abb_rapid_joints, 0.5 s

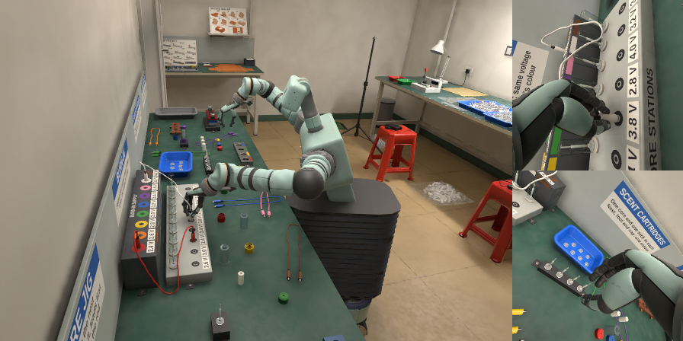R joints 123 75 -62 122 120 -108 104, 525 -133 213, 0 0 -100, 99 13 0, 21, tips 13 22 104, 20 56 105, 5 56 105. L joints 103 109 -85 120 81 -47 30, 579 388 65, 22 29 -93, -89 45 -7, 4, tips 11 -30 104, 21 -46 105, 5 -46 105. Torso joints 69. Base. Camera 324 1381 747, 3 -89 -45, -100 -6 5
T_ROB_R: MoveAbsJ [123.1,74.5,-61.8,121.6,119.6,-108.2,103.6], vmax, fine, tool0;
T_ROB_R: g_MoveTo 21.4;
T_ROB_R: Set_thumb [12.5,22.1,104.1];
T_ROB_R: Set_index [19.7,56.3,105.4];
T_ROB_R: Set_middle [5.3,56.0,105.2];
T_ROB_L: MoveAbsJ [103.2,108.8,-85.3,119.7,81.3,-47.5,30.2], vmax, fine, tool0;
T_ROB_L: g_MoveTo 3.6;
T_ROB_L: Set_thumb [11.4,-29.5,104.0];
T_ROB_L: Set_index [21.0,-45.9,105.4];
T_ROB_L: Set_middle [5.2,-45.6,105.0];
Set_torso [68.9];
Set_base [0.0,0.0,0.0];

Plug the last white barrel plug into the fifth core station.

T_ROB_R: MoveAbsJ [123.0,74.5,-61.8,121.5,119.6,-108.1,103.6], vmax, fine, tool0;
T_ROB_R: g_MoveTo 21.7;
T_ROB_R: Set_thumb [12.6,21.4,104.1];
T_ROB_R: Set_index [19.7,56.8,105.4];
T_ROB_R: Set_middle [5.2,55.7,105.2];
T_ROB_L: MoveAbsJ [109.7,109.0,-93.3,122.8,71.8,-48.2,36.4], vmax, fine, tool0;
T_ROB_L: g_MoveTo 0.0;
T_ROB_L: Set_thumb [13.8,-44.0,99.2];
T_ROB_L: Set_index [18.5,-37.4,102.0];
T_ROB_L: Set_middle [4.8,-38.7,101.8];
